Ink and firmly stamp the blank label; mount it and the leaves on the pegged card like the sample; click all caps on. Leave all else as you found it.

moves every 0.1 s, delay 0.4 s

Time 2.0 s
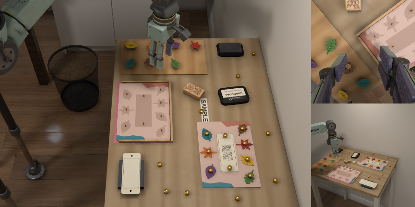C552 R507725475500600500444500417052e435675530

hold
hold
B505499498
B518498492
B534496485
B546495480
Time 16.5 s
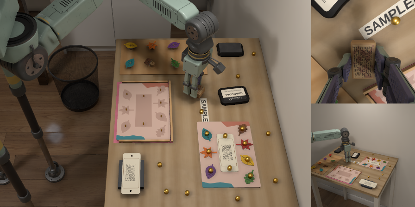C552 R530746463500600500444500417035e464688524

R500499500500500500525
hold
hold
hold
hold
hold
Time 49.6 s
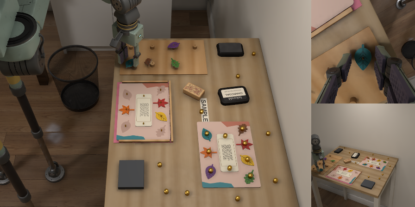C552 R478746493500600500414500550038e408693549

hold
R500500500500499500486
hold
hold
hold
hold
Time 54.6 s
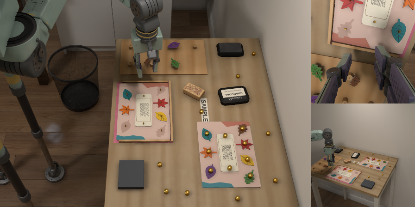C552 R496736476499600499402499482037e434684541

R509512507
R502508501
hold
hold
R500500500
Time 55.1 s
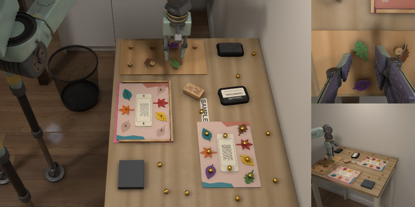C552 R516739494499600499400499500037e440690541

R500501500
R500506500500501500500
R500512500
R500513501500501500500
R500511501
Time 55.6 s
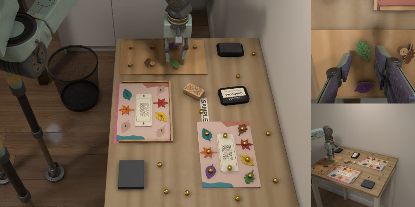C552 R517741494500600500400500500037e440690541

R500508500
R500505499
hold
R500501500
hold
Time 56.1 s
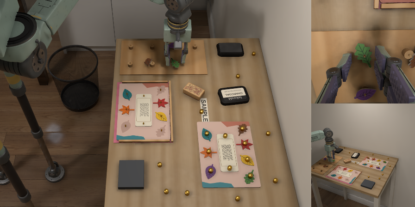C552 R517746494500600500400500502037e440693541

hold
R500500500500500500487
hold
hold
hold
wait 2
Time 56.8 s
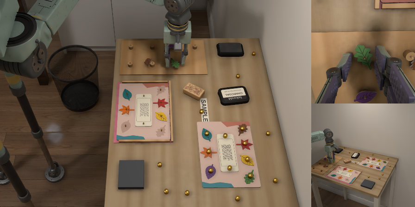C552 R517747494500600500400500502037e440694541

R500498500500500500496
R500491500
R499484497500501500500
R498483487500505499500
R496487474500510499500
R493493458501517499500
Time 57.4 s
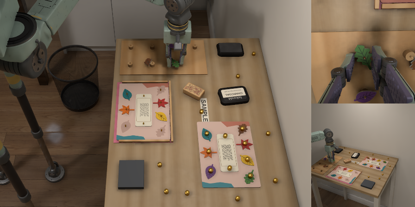C552 R517747494500600500400500502027e440693541

R490498445501523499500
R489500438500526499500
R489500435500526499500
R489500434500526499500
R490500436500526499500
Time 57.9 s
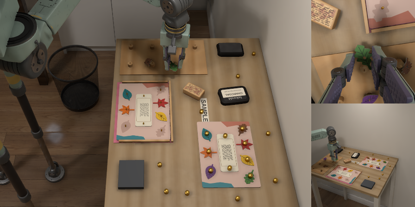C552 R514740481502600501402502520027e444690539

R490500436500526499500
R490501439501525498500
R491506449501521498500
R493511462500516499500
R496513477500509500500
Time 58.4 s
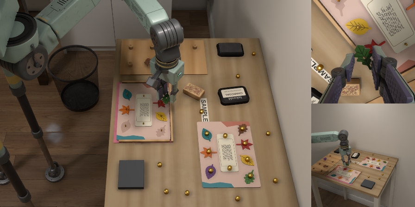C552 R509740450504600501420503560027e461688527

R499512491
R500507499499500500500
hold
hold
hold
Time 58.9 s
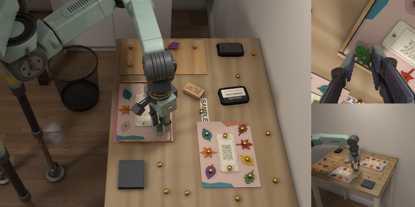C552 R505745426506600501444502583027e475688512

R501504500500501500500
R501508500
R500508500
R500506500
hold
hold
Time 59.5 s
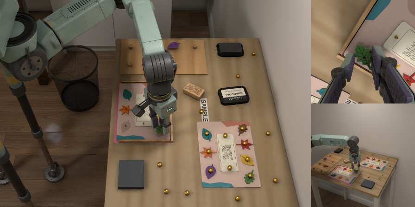C552 R505746426506600500445503583027e475690512

hold
R500500499500500500510
R500500499500500500508
R500500500
hold
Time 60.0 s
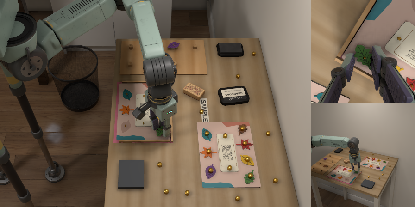C552 R505749426506600500445503583027e476691512

R500495502
R500487504
R502476516
R504466534500501501500
R506467551500502501500
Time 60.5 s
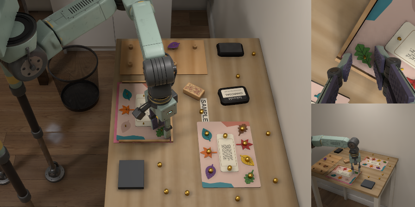C552 R505749426506600500445503583035e476691512

R507481560500502501500
R508494564500502502500
R508499565501502502500
R508500566501502502500e460497526
R508501566501502501500e459493523
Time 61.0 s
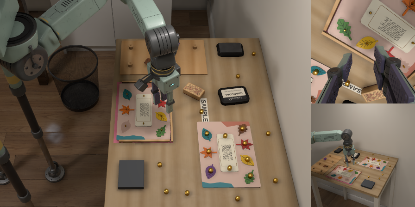C552 R507735442506600500446503584035e467687521

R508500566501502501500
R508500566501502501500
R508501566500502501500e471494511
R508500564500502501500e475489507
R507503559501502501500
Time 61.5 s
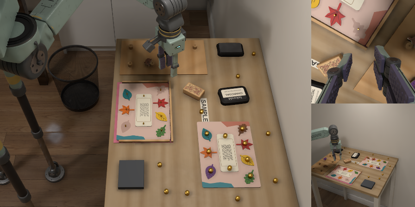C552 R511734476503600500450502586035e447689537

R506512546
R504516529
R502515513501500500500
R501510503
R501505500
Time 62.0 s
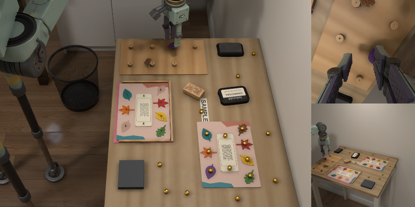C552 R515736509500600499453501588035e433688543

hold
R500500499
hold
R500503499500502500500
R500509500500504500500
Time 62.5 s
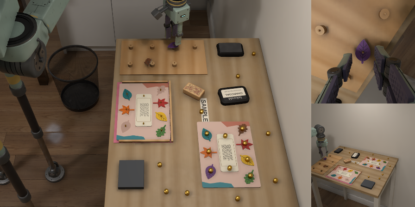C552 R516741515500600500453500588035e431692544

R500513500500504500500
R500512500
R500509500
R500507500
R500504500
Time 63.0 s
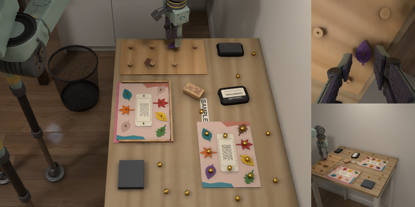C552 R516743515500600500456500590035e431693544

R500502500
hold
hold
hold
R500500500500500500488
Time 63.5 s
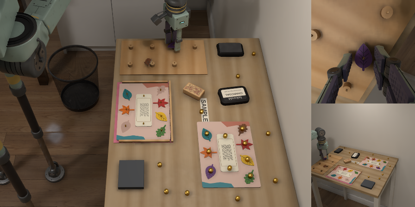C552 R516747515500600500457500590035e431695545

hold
hold
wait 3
R500494500500500500496
R500485499
R496480491500498500500
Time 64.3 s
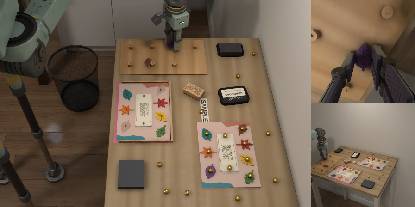C552 R516747515500600500457500590027e431695545

R490482477500494500500
R482488461500490500500
R476495448500486501500
R472499438499483501500
R471500434499483500500
R470500434499483500500
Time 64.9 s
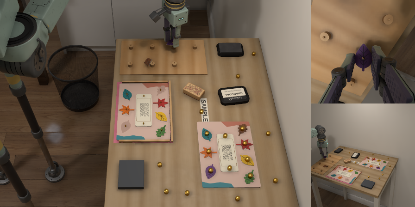C552 R514741510501600500453500588026e431691544

R470501435499482501500
R471501435499482501500
R471500436499483500500e531486480
R470500434499483500500e539493477
R470500434499483501500e546499472
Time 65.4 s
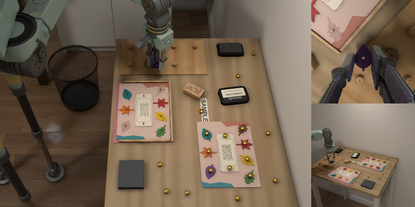C552 R502739483501600501433500574026e434684541

R474504440499484501500e547503469
R478511449499486500500e540500469
R485515466499491500500
R492515483499496500500
R498511495
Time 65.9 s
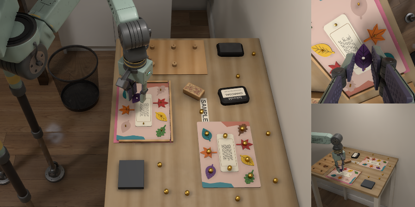C552 R484739446500600501412500547026e452678530

R500506499
hold
hold
hold
R500503500500499500500
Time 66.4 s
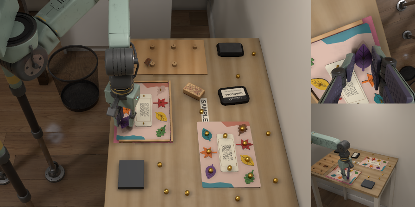C552 R477746430500600500406500534026e465678520

R500507499
R500508499
R500506500
hold
hold
hold
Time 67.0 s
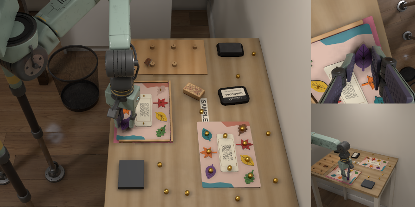C552 R477747430500600500406500533026e465679520

R501500500500500500510
hold
R500500500
hold
R500494502500499500500
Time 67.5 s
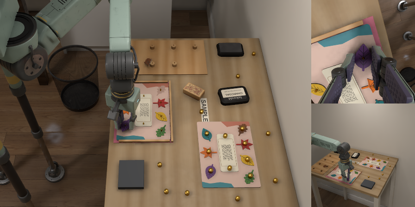C552 R477749430500600500406500533026e465679520

R501485505500497500500
R504477518500491499500e482497514
R508472537501483498500e471508528
R512477555501476498500e457511537
R514489564501471498500
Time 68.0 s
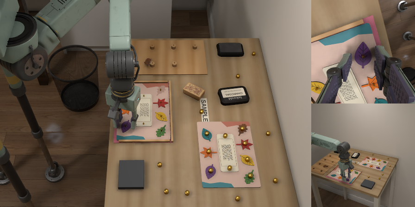C552 R478747431500600500405500532037e465679520

R515497569501469498500
R515500569501469497500
R515500569501469497500
R515500570501468497500
R514503563501471497500
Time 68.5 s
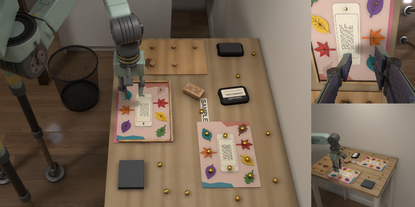C552 R483737455503600501400503494037e447681534

R512508553501476497500
R508512537501483498500
R504514520501491499500
R502511506
hold
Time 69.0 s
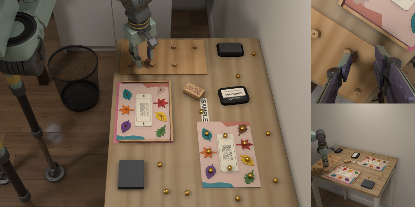C552 R491738489507600504418508444037e420684545

R500501499
hold
hold
R501506500
R501512500499501500500
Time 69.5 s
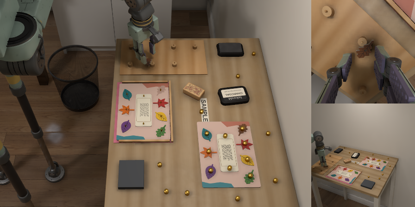C552 R492743497507600506425509435037e415687547

R501514500
R500511500
R500507500
R501505501
R501503501
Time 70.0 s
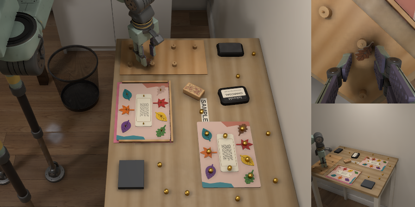C552 R493746497508600505424509435037e415688547

R500501500
hold
hold
R500500500500500500488
hold
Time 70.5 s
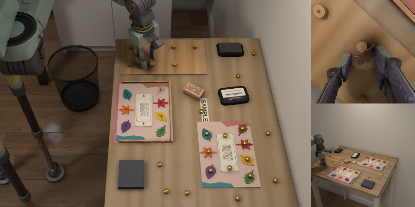C552 R493749497508600505424509435037e415690547

hold
hold
hold
R500500500500500500496
hold
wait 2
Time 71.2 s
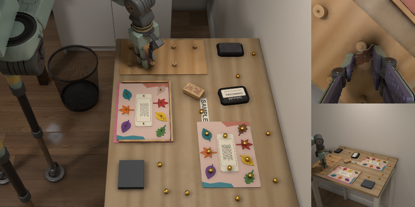C552 R493749497508600505424509435027e415690547

R500497500
R500495500
R500493500
R500493500
R500495500
hold
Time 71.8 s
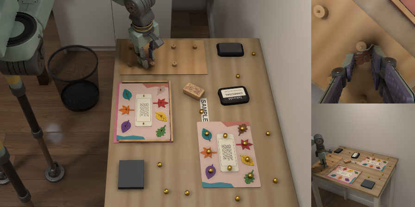C552 R493748497508600505424509435026e415690547

hold
hold
R500497500
R500494500
hold
hold
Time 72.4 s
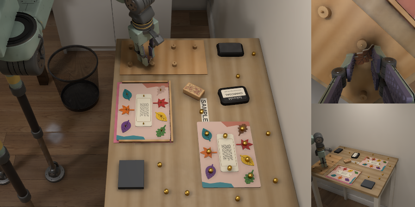C552 R493746497508600505424509435026e415688547

hold
R500500500
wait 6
R500500500500500501500
R501500499501500504500
R505500498505500513500
R509500496509500521500
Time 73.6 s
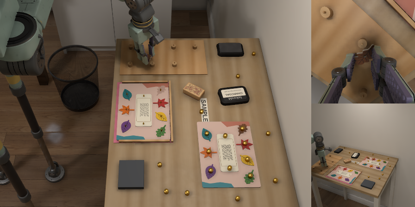C552 R493744497508600505424509435026e415688547

R512499494511500527500
R511499494511500527500
R507501496508500518500
R504503498504500509500
R501503500
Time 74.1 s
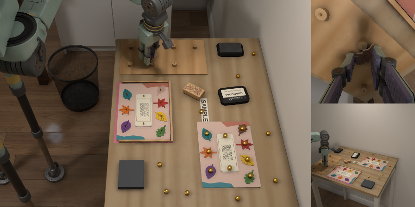C552 R495745496485598513424497436026e428683543

hold
hold
hold
R502500498500500501500
R504501497499500502500
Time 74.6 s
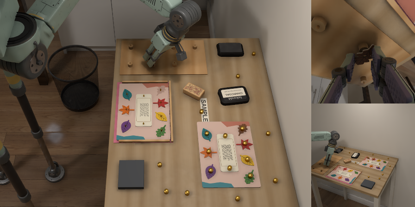C552 R498745494463590522426486435026e448680534

R504502497
R501503499
R500503500
R500503500
R500503500
R500503500
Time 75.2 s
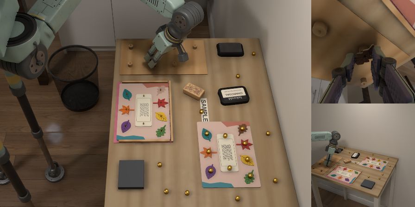C552 R499746493462590521426484435026e450681533

hold
R500502500
hold
hold
hold
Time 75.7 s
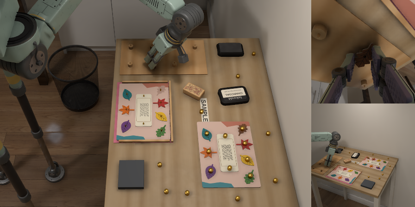C552 R499747493462590521426484435026e450681533

R500501500500500500509
hold
hold
hold
R500495500
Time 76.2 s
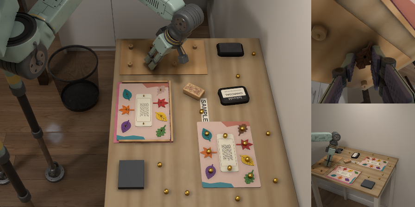C552 R499747493462590521426484435025e450682533

R500488500499500498500
R500482499495501492500
R500479498490502483500
R500483498487502478500
R499493498487502477500
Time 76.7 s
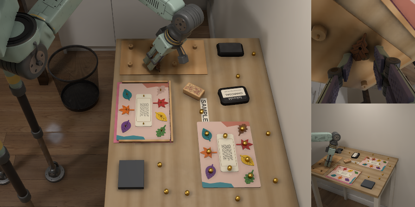C552 R499747493462590521426484435035e450681533

R500501498489501481500
R500506499493501489500
R501506499
R501504500
R500501500500500500500
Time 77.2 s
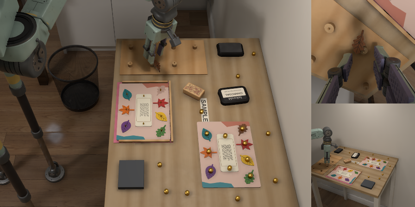C552 R499739492490599506421496439035e432681541

hold
hold
R502498500501498503500
R503495500502496508500
R507496500506492518500
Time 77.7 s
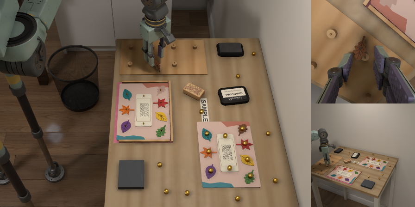C552 R499741492500600500420500440035e426686544

R510499500510489527500
R511500500511488529500
R509500500511489526500
R505503501508494516500
R502506500504498507500e513499490
